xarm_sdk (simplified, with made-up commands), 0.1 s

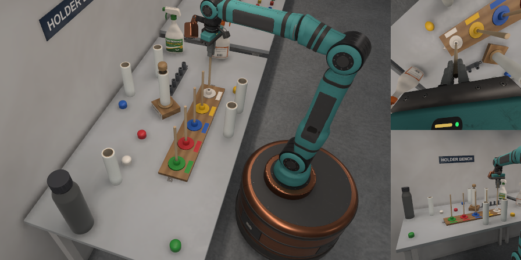R 540 -183 259, 0 0 -100, 35 94 0, 10. Base. Camera 304 1065 1145, 16 -65 -74, -97 -25 1
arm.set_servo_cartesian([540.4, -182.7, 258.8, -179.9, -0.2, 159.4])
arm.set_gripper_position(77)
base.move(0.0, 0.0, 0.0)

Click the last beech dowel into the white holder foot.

arm.set_servo_cartesian([540.1, -182.5, 252.7, -180.0, -0.2, 159.4])
arm.set_gripper_position(0)
base.move(0.1, -0.1, 0.0)
